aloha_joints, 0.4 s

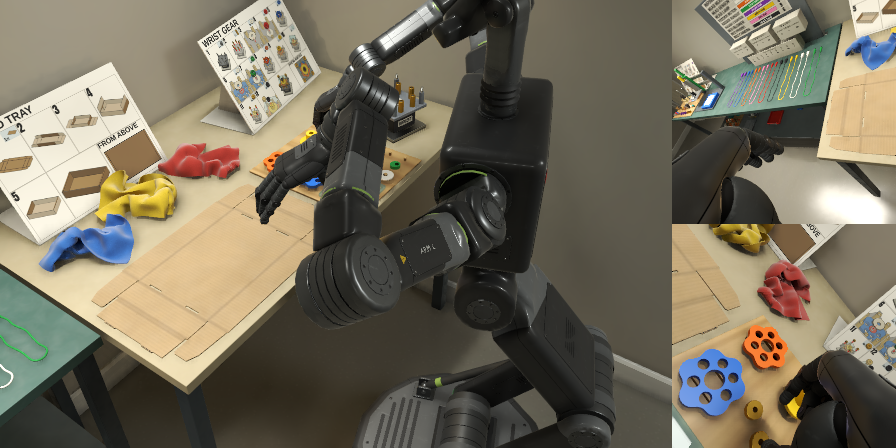R joints -32 109 10 117 62 -37 55, 417 -397 117, -7 -3 -100, 100 -2 -7, 23, tips 15 20 124, 15 73 125, 7 43 74, -10 40 66, -22 39 60. L joints 139 63 -86 140 -77 107 -87, 276 239 387, 0 1 -100, -94 -34 0, 96, tips 15 12 123, 21 -106 124, 4 -106 125, -13 -107 122, -28 -104 102. Torso joints 323. Base. Camera -34 1056 1069, 23 -74 -64, -96 -27 -3
[2.421, 1.106, -1.495, 2.445, -1.352, 1.873, -1.516, 1.00, 0.015, 0.012, 0.123, 0.021, -0.106, 0.124, 0.004, -0.106, 0.125, -0.013, -0.107, 0.122, -0.028, -0.104, 0.102, -0.560, 1.907, 0.170, 2.038, 1.083, -0.653, 0.961, 0.24, 0.015, 0.020, 0.124, 0.015, 0.073, 0.125, 0.007, 0.043, 0.074, -0.010, 0.040, 0.066, -0.022, 0.039, 0.060, 0.323, 0.000, 0.000, 0.000]

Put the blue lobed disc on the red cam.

[2.420, 1.106, -1.496, 2.446, -1.352, 1.872, -1.514, 1.00, 0.015, 0.012, 0.123, 0.021, -0.106, 0.124, 0.004, -0.106, 0.125, -0.013, -0.107, 0.122, -0.028, -0.104, 0.102, -0.979, 2.093, 0.399, 1.946, 0.881, -0.331, 0.995, 0.24, 0.015, 0.020, 0.124, 0.015, 0.073, 0.125, 0.007, 0.043, 0.075, -0.010, 0.040, 0.065, -0.022, 0.040, 0.059, 0.324, 0.000, 0.000, 0.000]
